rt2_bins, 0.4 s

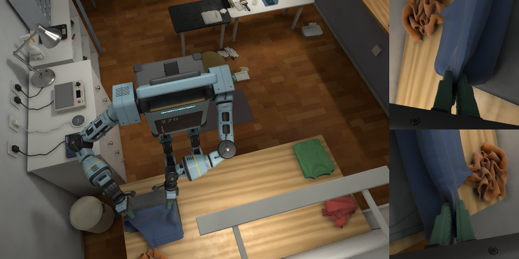R 487 -356 953, 59 27 -76, 79 0 62, 8. L 487 -155 949, 60 -25 -76, -79 -1 -61, 8. Base. Camera 763 -71 2414, -43 10 -90, 24 97 -1

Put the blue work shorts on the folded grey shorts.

0 105 128 105 128 118 128 243 104 128 105 130 117 128 244 128 128 128
